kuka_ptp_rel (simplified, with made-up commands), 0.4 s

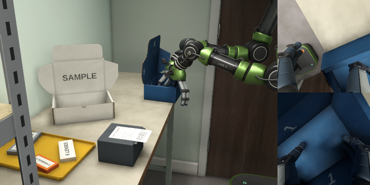R joints -22 12 90 9 -62 140, 595 -35 821, 22 -19 -95, -59 -81 3, 98, tips 0 -57 146, 12 58 147, -12 59 146. L joints -14 3 104 4 -68 155, 541 129 826, 8 20 -98, 82 -57 -5, 109, tips 0 60 149, 12 -66 147, -12 -66 147. Torso joints 616. Base. Camera 372 1319 1279, 25 -91 -33, -96 -27 0

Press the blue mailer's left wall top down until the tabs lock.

R: PTP_REL {A1 0.01, A2 0.02, A3 -0.09, A4 0.02, A5 0.05, A6 -0.02}
R: GRIP(104.7)
R: SET_thumb({thumb_x 0.0, thumb_y -1.2, thumb_z 0.0})
L: PTP_REL {A1 6.93, A2 -2.25, A3 8.01, A4 14.33, A5 -0.20, A6 -2.93}
L: GRIP(115.6)
L: SET_thumb({thumb_x 0.0, thumb_y 4.8, thumb_z -3.0})
